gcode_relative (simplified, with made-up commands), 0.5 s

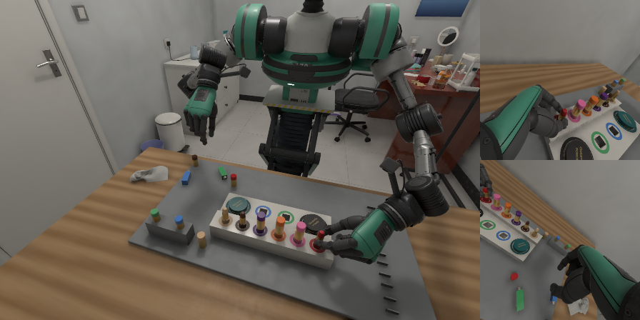R 428 -219 972, 0 0 -100, 100 1 0, 18, tips 15 24 124, 15 70 125, 6 43 75, -10 40 66, -21 39 59. L 592 130 862, -13 -75 -65, -99 17 0, 3, tips 15 -35 124, 16 -60 125, 7 -45 63, -10 -43 56, -22 -41 51. Base. Camera 928 51 1292, -77 -26 -59, -32 95 0

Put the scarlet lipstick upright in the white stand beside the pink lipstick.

T1 G91 G1 X0.0 Y0.0 Z0.0 A0.0 B0.0 C0.0 S17.9
T2 G91 G1 X0.2 Y-0.1 Z-1.6 A0.0 B0.0 C0.0 S0.4
T2 M100 (thumb) -1.7 9.6 2.7
T2 M100 (index) -1.8 -8.9 2.9
